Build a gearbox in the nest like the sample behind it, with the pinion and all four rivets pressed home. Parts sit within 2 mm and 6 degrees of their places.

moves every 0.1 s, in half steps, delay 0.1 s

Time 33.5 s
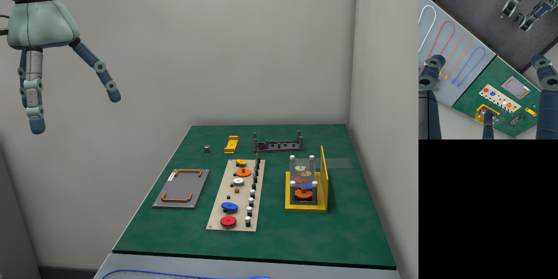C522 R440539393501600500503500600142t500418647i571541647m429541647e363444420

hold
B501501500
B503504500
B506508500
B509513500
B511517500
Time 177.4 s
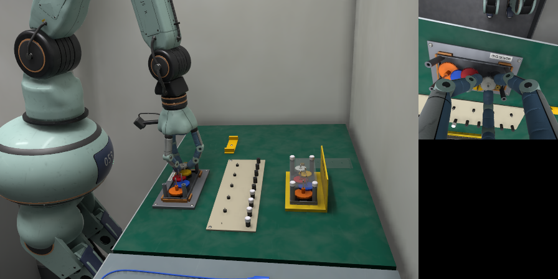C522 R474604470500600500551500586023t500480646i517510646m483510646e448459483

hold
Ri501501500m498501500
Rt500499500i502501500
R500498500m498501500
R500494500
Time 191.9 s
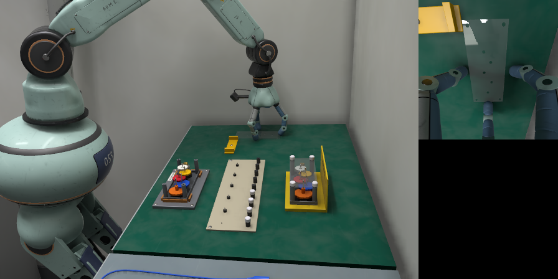C522 R530615540501600500569499573078t500454647i541523647m459524647e473488521

R443502514i502500500m505497500
R441502513i501500500m505497499
R443504514
R440504515i498501500
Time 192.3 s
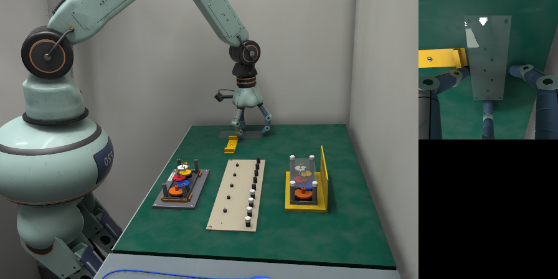C522 R520614543502600501568498573068t500464645i542522647m463521646e469482523

R428504517t500489501m499501500
R433504512t500485502m499501501
R441504510t500485502
R443504512t500496501
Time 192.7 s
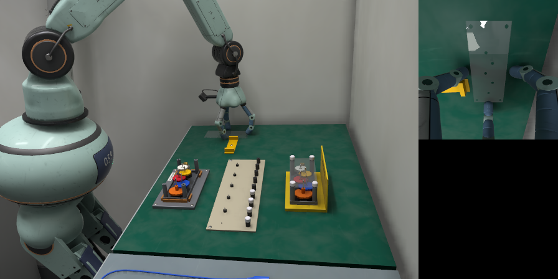C522 R506614546501600500568499573081t500452647i541523647m456526647e464477526

R443504514t500502500
R441504513m507495500
R441504513m509494500
R443504514m510494500
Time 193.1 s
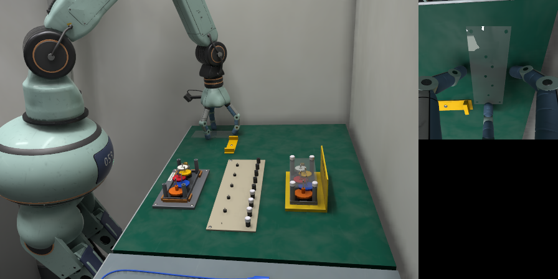C522 R494614549502600500569499573081t500453647i541523647m455526647e460474528

R441504513t500501500m511494500
R443504514m511493499
R451504511m511493499
R464504510m510494499
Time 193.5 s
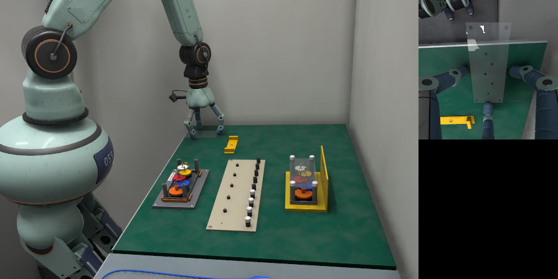C522 R482614552501600500569499573077t500454647i541523647m460523646e456471531

R480504507
R491504502500500502500
hold
Rm502499500
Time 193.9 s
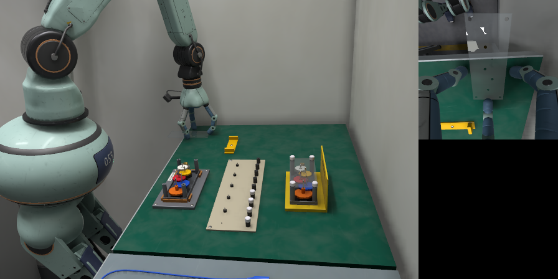C522 R479615552501600500569499573072t500454647i540524647m466519646e455470532

Ri500499500m500500501
Rm498501501
Ri500498500m497502501
Ri500499500m496503501
R500496500500504502500t500499500i501500500m493504501
R500484502500508502500i501501500m492505501
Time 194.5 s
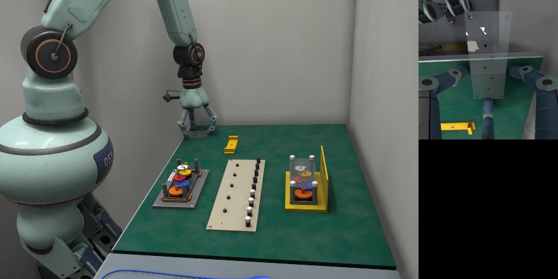C522 R479614552501600500569499572072t500454647i540523647m466520646e455470532

R491476504501522506500
R479476506502544511500t500499500m498501500
R468482508500558512500
R462488509499562516500
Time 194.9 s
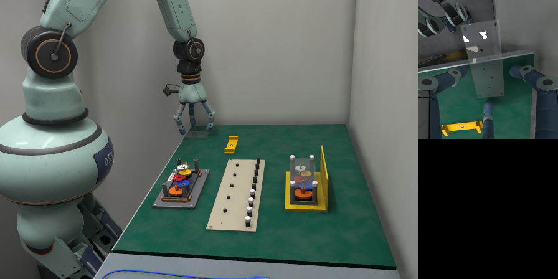C522 R476610553495600501584503554078t500453647i541524647m459524647e452467531

R459492511497564516500
R457494510495564515500
R457498510495560515500
R466504508495554515500
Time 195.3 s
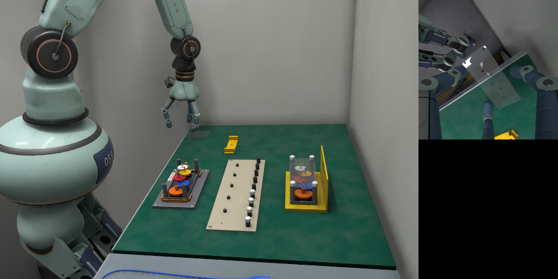C522 R466608556485599503599515508079t500453647i541524647m459524647e451466531

R477508506494544511500
R487508504495530507500
R494506501497518506500
hold
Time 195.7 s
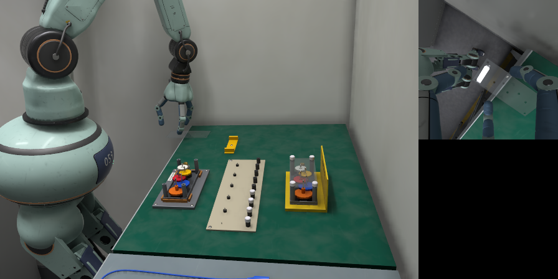C522 R461609557479598505595522479079t500453647i541524647m459524647e452467532

hold
hold
R500502500t500522500
hold
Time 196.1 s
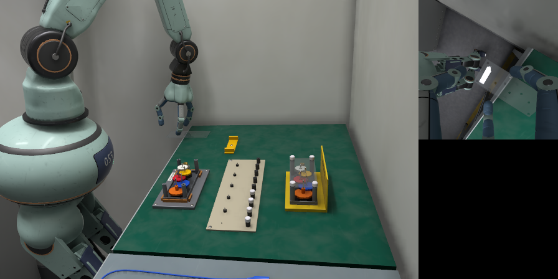C522 R461610557478597505595522477076t500457647i541524647m459524647e452467532

Rt500518499
hold
Rt500502500
hold
hold
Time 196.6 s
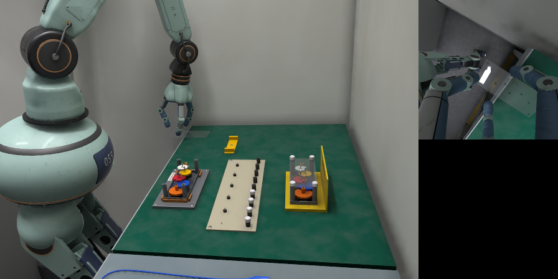C522 R461610557478597505595522477064t500475647i541524647m459524647e452467532

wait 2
R500506500
R502514500500500498500
R502520500
R500520500
R500516500
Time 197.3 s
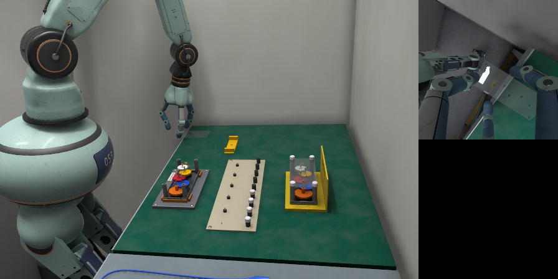C522 R461613557479598505595522477064t500475647i541524647m459524647e454470534

R500512500
R500508500
hold
hold
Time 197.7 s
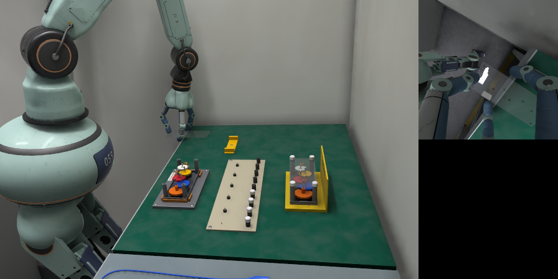C522 R461616557479598505595522478064t500475647i541524647m459524647e455472534

hold
Ri496498500m504497500
hold
Ri496498500m504498500
Ri496498500m504498500
Ri497498500m504498500
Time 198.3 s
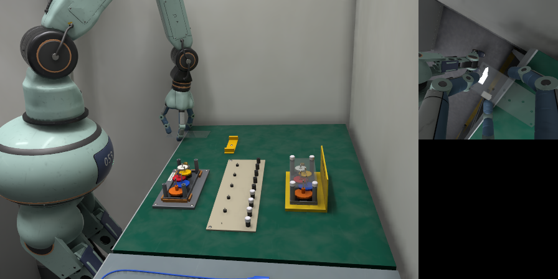C522 R461615557479598505595522477058t500475647i537522647m462521647e455471534

Ri497498500m504498500
Ri496498500m504498500
Ri496498500m505498499
Ri495498499m505498499
Ri495498499m506499499
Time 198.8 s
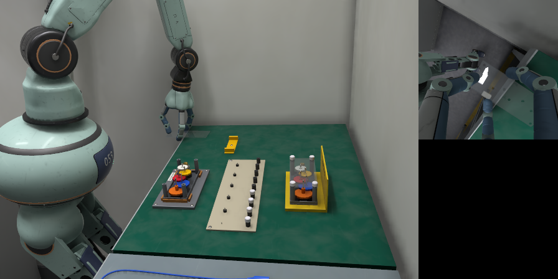C522 R461616557479598505595522477054t500475647i536520647m465519647e455472534

Ri494499499
Ri494500499m506500499
R500498500
R500488498500502500500
R501478494500508500500
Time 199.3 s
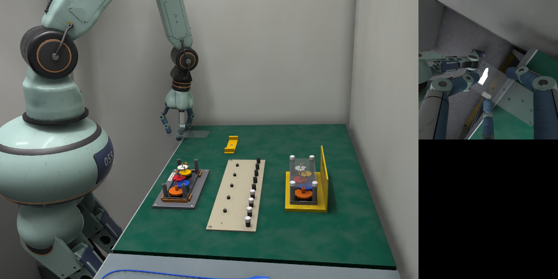C522 R461615557479598505595522477054t500475647i535520647m465520647e455471534

R504474480498518500500
R504474466496528499500
R507474450496532497500
R509476439496534497500
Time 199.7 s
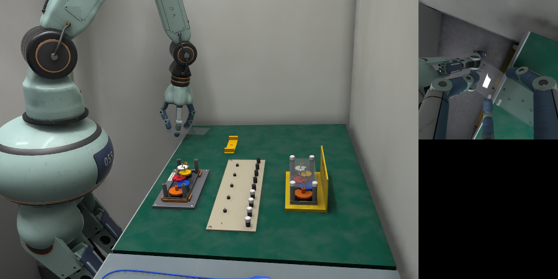C522 R463609550481598507589520459054t500475647i535520647m465520647e452465527

R509480430496534497500
R509482428497536495500
R512482425497536495500
R512482423498534498500
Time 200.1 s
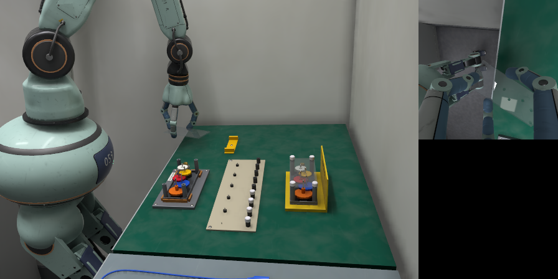C522 R465604534486599510575517436054t500475647i535520647m465520647e450460516

R511484421498534498500
R511484421498534498500
R511486421498534498500
R511488419500536498500
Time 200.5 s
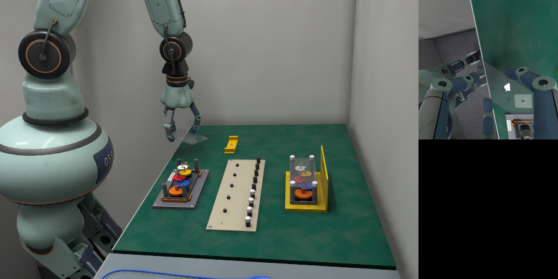C522 R468601516491599513556516419054t500475647i535520647m465520647e447456504

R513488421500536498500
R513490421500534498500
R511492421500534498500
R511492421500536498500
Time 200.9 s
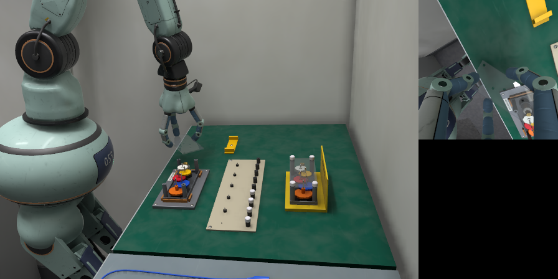C522 R471598499496599517533517407054t500475647i535520647m465520647e444455494

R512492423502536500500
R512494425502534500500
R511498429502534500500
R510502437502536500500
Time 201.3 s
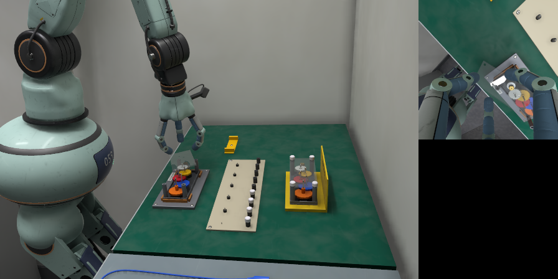C522 R473597482501598520507519402049t500475647i531520646m470519646e443455485

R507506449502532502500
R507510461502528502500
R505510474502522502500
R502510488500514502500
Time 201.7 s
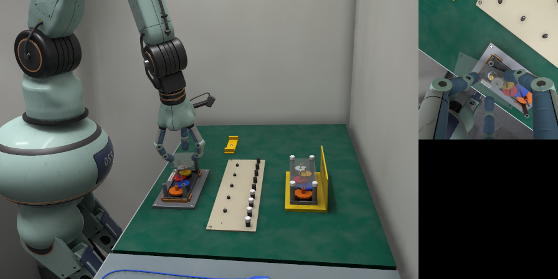C522 R475599473504598521486521403047t500475647i530519646m471519646e444457479

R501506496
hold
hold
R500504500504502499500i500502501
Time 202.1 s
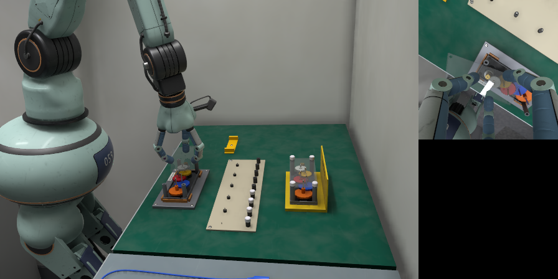C522 R475599472504598520483521404046t500475647i530518645m471518645e444457479

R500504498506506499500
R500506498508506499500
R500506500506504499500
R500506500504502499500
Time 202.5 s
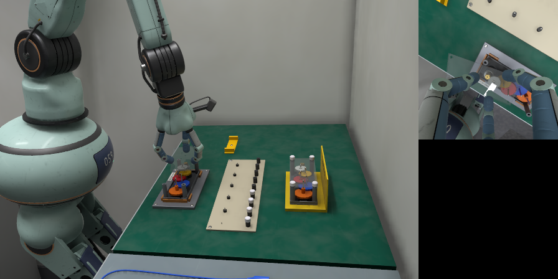C522 R475599472506597524479525405046t500475647i530517645m471517645e444458477

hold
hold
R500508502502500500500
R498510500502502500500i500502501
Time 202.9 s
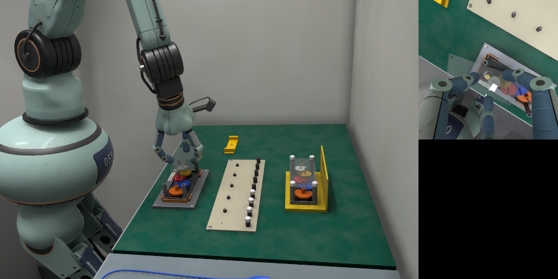C522 R475599472506597525479526406045t500475647i530516645m471517645e444458476

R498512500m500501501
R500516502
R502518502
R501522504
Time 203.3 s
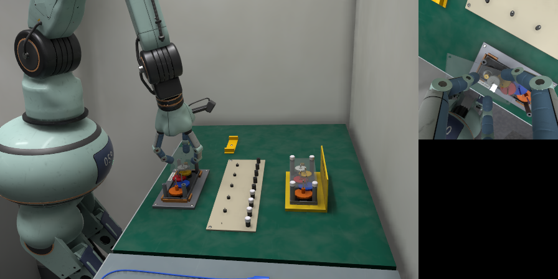C522 R475599471507597525478526406044t500475647i530513645m471515644e444458476

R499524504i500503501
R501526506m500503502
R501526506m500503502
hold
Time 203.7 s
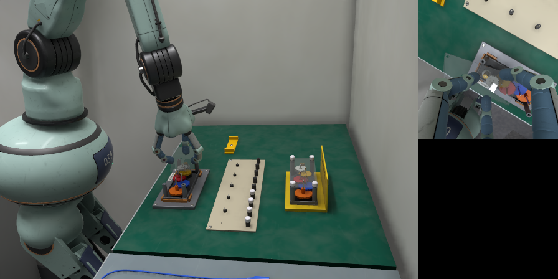C522 R475600471507597524478525406038t500475647i527510642m475511641e445459476

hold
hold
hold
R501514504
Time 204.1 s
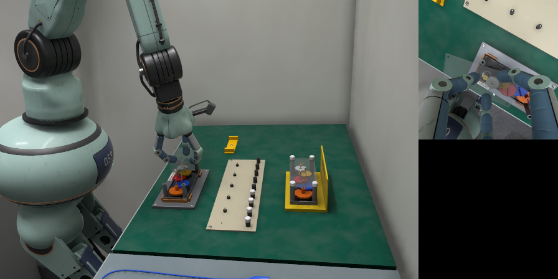C522 R475601471507597525478525406034t500475647i526509642m478509640e445459475

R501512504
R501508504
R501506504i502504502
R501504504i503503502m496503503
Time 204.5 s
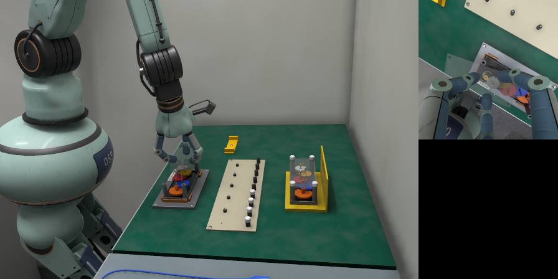C522 R475600472507597525478526406035t500475647i525511642m478511641e445459476

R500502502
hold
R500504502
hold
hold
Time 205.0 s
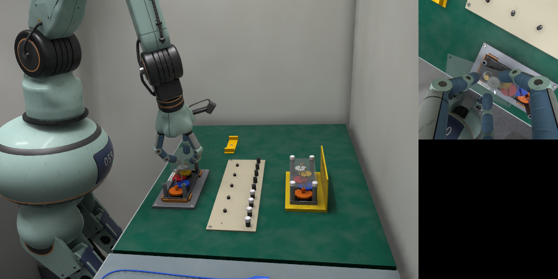C522 R475600472507597525478526406036t500475647i526512643m477511642e445459476

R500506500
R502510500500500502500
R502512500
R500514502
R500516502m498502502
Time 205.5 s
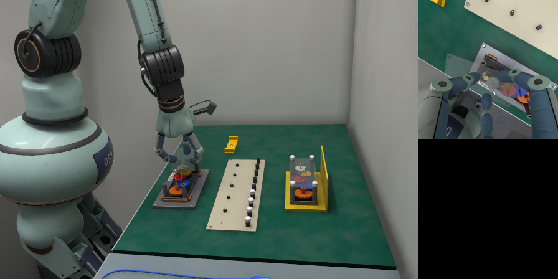C522 R475600471506597525477526406035t500475647i526510642m477509641e445459475

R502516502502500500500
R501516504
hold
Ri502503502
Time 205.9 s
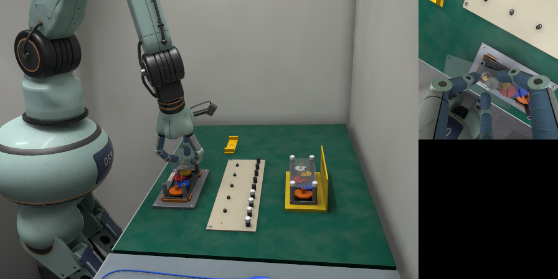C522 R475601471506597525477526406032t500475647i525509642m480506639e446460475

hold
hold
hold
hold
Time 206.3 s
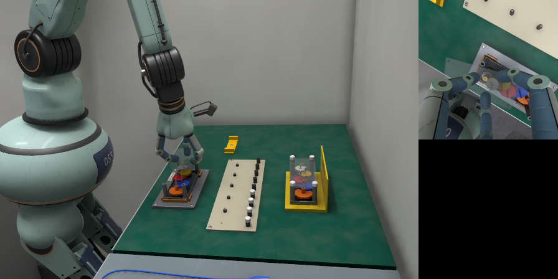C522 R475601471506597525477526406032t500475647i525508641m481506639e446460475

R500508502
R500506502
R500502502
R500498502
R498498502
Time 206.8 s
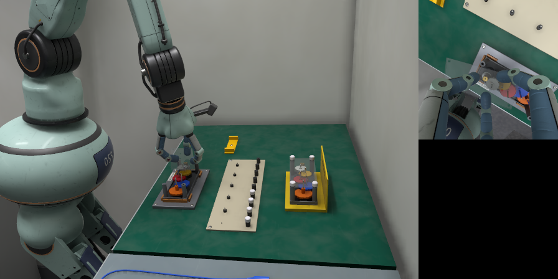C522 R475601471506597525477526406033t500475647i526510642m480507640e446459475

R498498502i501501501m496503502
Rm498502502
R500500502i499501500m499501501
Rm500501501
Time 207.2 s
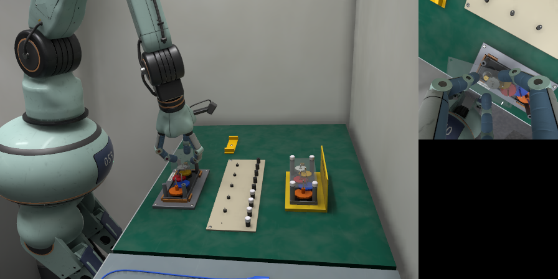C522 R475600472506597525477526406036t500475647i526511643m478510642e445459476

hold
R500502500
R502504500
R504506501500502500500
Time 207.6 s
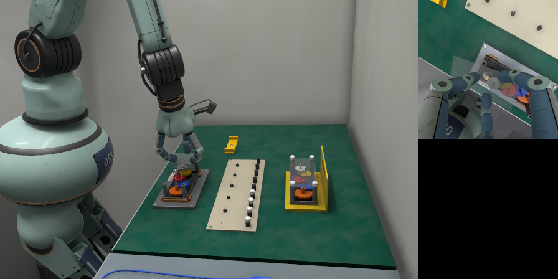C522 R475600472506597526477526406035t500475647i526511643m478509642e445459476

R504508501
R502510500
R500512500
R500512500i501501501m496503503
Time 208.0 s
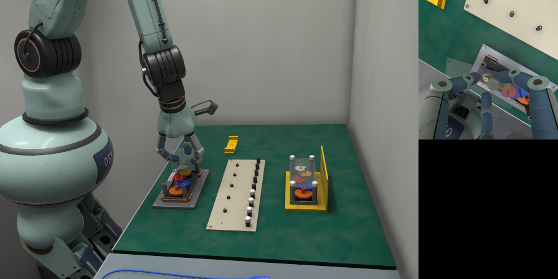C522 R476601472506597525476526406032t500475647i525510642m481507640e446460475

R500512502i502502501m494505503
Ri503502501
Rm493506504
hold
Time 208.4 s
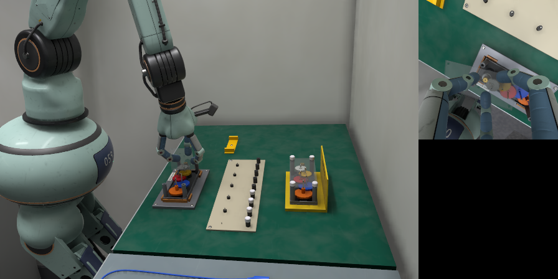C522 R476601472506597525476526406031t500475647i525509641m482506639e446460475

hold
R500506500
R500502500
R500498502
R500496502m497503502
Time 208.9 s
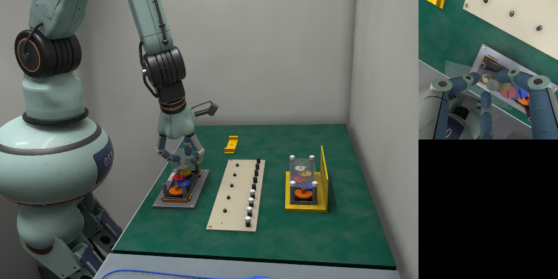C522 R476601472506597525476526406032t500475647i526509642m480507640e446459476

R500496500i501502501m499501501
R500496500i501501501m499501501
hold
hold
